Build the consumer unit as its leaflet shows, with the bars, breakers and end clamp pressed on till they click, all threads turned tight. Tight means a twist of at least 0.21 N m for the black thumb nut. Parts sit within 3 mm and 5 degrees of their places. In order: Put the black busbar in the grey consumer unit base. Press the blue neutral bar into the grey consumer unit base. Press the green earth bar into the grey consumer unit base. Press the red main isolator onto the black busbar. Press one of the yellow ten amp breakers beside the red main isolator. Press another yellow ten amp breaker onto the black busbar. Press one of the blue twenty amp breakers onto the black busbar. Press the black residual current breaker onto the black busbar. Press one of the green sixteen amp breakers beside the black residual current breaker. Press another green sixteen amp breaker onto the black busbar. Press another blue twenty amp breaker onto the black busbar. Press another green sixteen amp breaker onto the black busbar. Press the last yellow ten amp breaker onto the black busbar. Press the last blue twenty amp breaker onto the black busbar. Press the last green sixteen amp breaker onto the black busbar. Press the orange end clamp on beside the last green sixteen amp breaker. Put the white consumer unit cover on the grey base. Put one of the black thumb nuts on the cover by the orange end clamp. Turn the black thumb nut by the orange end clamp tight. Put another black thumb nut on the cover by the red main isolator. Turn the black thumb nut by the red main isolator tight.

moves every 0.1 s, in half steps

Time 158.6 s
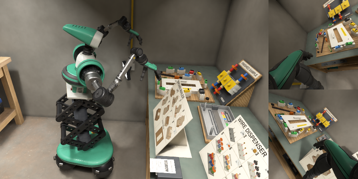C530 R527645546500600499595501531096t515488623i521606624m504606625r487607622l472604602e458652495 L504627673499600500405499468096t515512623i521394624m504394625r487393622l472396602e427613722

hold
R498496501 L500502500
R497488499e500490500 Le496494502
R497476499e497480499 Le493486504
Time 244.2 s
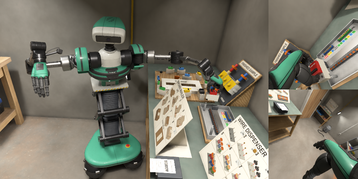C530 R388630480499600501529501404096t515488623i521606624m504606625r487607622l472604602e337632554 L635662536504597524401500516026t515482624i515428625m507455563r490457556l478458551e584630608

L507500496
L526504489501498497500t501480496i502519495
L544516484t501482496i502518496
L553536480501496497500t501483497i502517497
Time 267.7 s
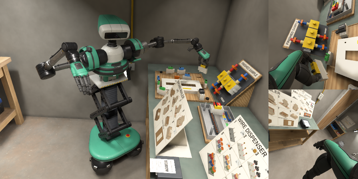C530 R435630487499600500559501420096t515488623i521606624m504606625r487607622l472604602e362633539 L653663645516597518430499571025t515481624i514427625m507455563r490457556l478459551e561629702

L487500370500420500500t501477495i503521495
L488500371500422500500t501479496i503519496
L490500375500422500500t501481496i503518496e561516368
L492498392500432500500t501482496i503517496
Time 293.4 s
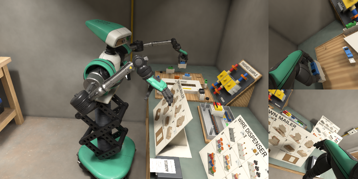C530 R530630458499600500597501477096t515488623i521606624m504606625r487607622l472604602e441633451 L620672697500600500401500488025t514481624i515426625m507456564r490458557l478459551e512636694

L491426464501448502500t501485497i501515497r499498499
L489464452501430502500t502480496i502519496m500499500e515488490
L491490451500428500500t502476494i503523494
L493498461500442500500
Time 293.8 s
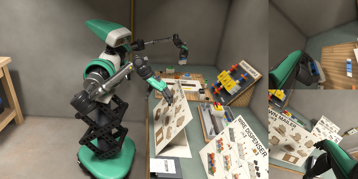C530 R530630458499600500597501477096t515488623i521606624m504606625r487607622l472604602e441633451 L618662689500600500415500448025t514481624i515427625m506455563r490457556l478458551e515634692

L494502476501462502500
L496502488t502478495i502522495
hold
Lt502479495i503520495
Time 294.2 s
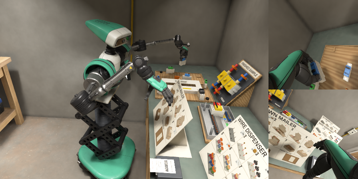C530 R530630458499600500597501477096t515488623i521606624m504606625r487607622l472604602e441633451 L617662686500600501425501434025t514481624i514427625m506455563r490457556l478458551e518634690

Lt502482496i503518496
Lt501486497i502514497 B500500498
B500500491
B500500480
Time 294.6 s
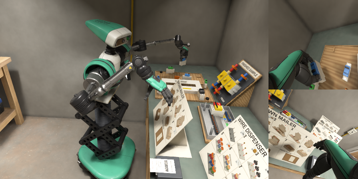C530 R529630458499600500597501477096t515488623i521606624m504606625r487607622l472604602e440633451 L618663684500600501424500435025t514481624i515426625m506455563r490457556l478458551e519634690

Lt502483497i502516496 B500500468
Lt502481496i502518495 B500500457
Lt502479495i503520495 B500500447
Lt502476494i503522494 B500500439
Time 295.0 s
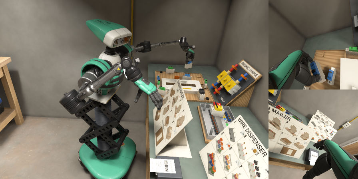C530 R515630449499600500594501466096t515488623i521606624m504606625r487607622l472604602e425633453 L628663664500600501417500444025t515481624i515427625m506455563r490457556l478458551e531634681

Lt502473493i503525493 B500500432
Li503526493 B500500426
Lt503473493 B499500420
Lt502474493i504524493 B499500417
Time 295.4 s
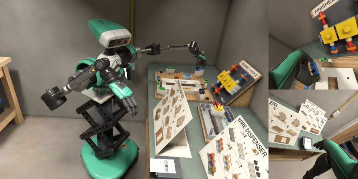C530 R486630439499600500585501447096t515488623i521606624m504606625r487607622l472604602e399633461 L642663626500600501407500462025t515481624i515427625m506455563r490457556l478458551e549634662

Lt502477494i503522494 B500500415
Lt502480495i503519495 B500500415
Lt502481496i503518496 B500500416
Lt501482496i502517496 B500500419
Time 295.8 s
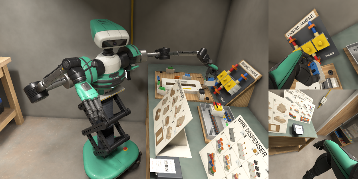C530 R455630434499600500572501430096t515488623i521606624m504606625r487607622l472604602e372633476 L647663584500600501402500483025t515481624i515427625m506455563r490457556l478458551e566634636

B500500424
Lt502481496i502518495 B499500430
Lt502480496i503519495 B499500437
Lt502479496i503521495 B500500445
